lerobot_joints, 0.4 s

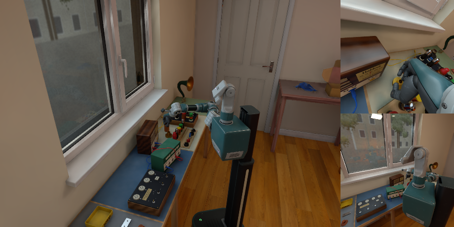R joints 117 116 -111 128 -133 90 -86, 329 -515 138, 20 7 -98, 19 -98 -3, 11, tips 18 29 107, 17 66 108, 6 43 74, -10 40 66, -22 39 60. Torso joints 625. Base. Camera 613 1136 1084, -17 -88 -45, -98 20 -1
{"j1.pos": 117.2, "j2.pos": 116.2, "j3.pos": -111.2, "j4.pos": 127.9, "j5.pos": -132.9, "j6.pos": 89.8, "j7.pos": -86.5, "grip.pos": 11, "thumb_x.pos": 17.7, "thumb_y.pos": 28.6, "thumb_z.pos": 106.6, "index_x.pos": 17.4, "index_y.pos": 65.6, "index_z.pos": 107.8, "middle_x.pos": 6.4, "middle_y.pos": 43.3, "middle_z.pos": 74.2, "ring_x.pos": -10.3, "ring_y.pos": 40.4, "ring_z.pos": 65.8, "little_x.pos": -21.6, "little_y.pos": 38.8, "little_z.pos": 59.8, "t1.pos": 624.9, "forward.pos": 0.0, "left.pos": 0.0, "turn_left.pos": 0.0}

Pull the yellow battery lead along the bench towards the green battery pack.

{"j1.pos": 116.7, "j2.pos": 117.8, "j3.pos": -115.3, "j4.pos": 104.2, "j5.pos": -124.4, "j6.pos": 59.6, "j7.pos": -121.7, "grip.pos": 12, "thumb_x.pos": 17.8, "thumb_y.pos": 28.2, "thumb_z.pos": 106.1, "index_x.pos": 17.4, "index_y.pos": 65.3, "index_z.pos": 107.6, "middle_x.pos": 6.3, "middle_y.pos": 43.0, "middle_z.pos": 73.6, "ring_x.pos": -10.4, "ring_y.pos": 40.5, "ring_z.pos": 64.9, "little_x.pos": -21.4, "little_y.pos": 38.8, "little_z.pos": 60.0, "t1.pos": 625.7, "forward.pos": 0.1, "left.pos": -0.1, "turn_left.pos": 0.0}
